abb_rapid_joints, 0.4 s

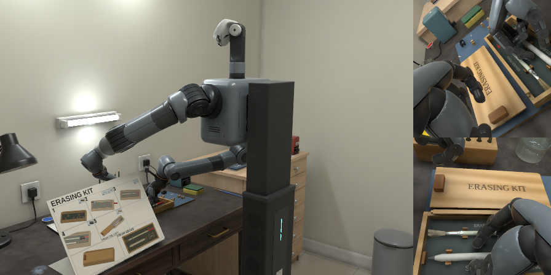R joints 17 3 -63 81 -2 -69 102, 437 137 36, -17 45 -88, 87 -35 -35, 6, tips 16 31 124, 25 63 125, 6 44 74, -13 40 66. L joints 41 50 -56 73 104 -59 -76, 562 226 76, -1 1 -100, -4 100 1, 16, tips 17 -24 108, 26 -69 109, 6 -43 75, -13 -40 67. Torso joints 755. Base. Camera -901 1301 696, 64 -75 -19, -76 -65 0
T_ROB_R: MoveAbsJ [17.2,3.2,-63.0,81.0,-1.9,-68.6,102.1], vmax, fine, tool0;
T_ROB_R: g_MoveTo 6.4;
T_ROB_R: Set_thumb [16.3,30.5,123.5];
T_ROB_R: Set_index [24.9,63.0,125.1];
T_ROB_R: Set_middle [5.6,43.8,73.8];
T_ROB_R: Set_ring [-13.1,40.1,65.9];
T_ROB_L: MoveAbsJ [41.1,49.8,-55.8,72.8,104.2,-59.0,-75.9], vmax, fine, tool0;
T_ROB_L: g_MoveTo 16.1;
T_ROB_L: Set_thumb [17.1,-23.8,107.8];
T_ROB_L: Set_index [26.0,-69.2,109.3];
T_ROB_L: Set_middle [5.6,-43.5,75.1];
T_ROB_L: Set_ring [-13.1,-40.2,66.5];
Set_torso [755.2];
Set_base [0.0,0.0,0.0];

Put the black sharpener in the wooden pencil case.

T_ROB_R: MoveAbsJ [19.7,9.2,-62.3,88.5,0.8,-73.8,99.0], vmax, fine, tool0;
T_ROB_R: g_MoveTo 16.2;
T_ROB_R: Set_thumb [16.3,23.5,123.5];
T_ROB_R: Set_index [24.9,68.4,125.1];
T_ROB_R: Set_middle [5.6,43.8,74.1];
T_ROB_R: Set_ring [-13.2,40.1,66.1];
T_ROB_L: MoveAbsJ [41.3,49.7,-55.8,72.7,104.2,-59.1,-75.9], vmax, fine, tool0;
T_ROB_L: g_MoveTo 15.9;
T_ROB_L: Set_thumb [17.2,-23.6,108.6];
T_ROB_L: Set_index [26.4,-68.6,109.2];
T_ROB_L: Set_middle [5.6,-43.5,75.2];
T_ROB_L: Set_ring [-13.1,-40.2,66.6];
Set_base [0.1,-0.2,0.0];
